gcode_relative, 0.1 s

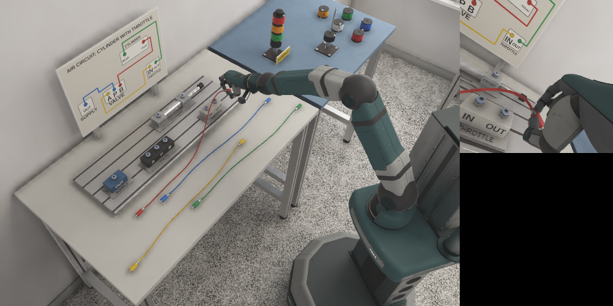R 409 -621 951, 25 -29 -92, 33 -87 36, 3, tips 18 34 106, 19 57 107, 6 45 62. Base. Camera 748 518 2095, -18 -59 -79, -96 29 0

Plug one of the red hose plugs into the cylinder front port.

G91 G1 X13.0 Y-4.2 Z5.9 A1.4 B-5.1 C-2.6 S0.0
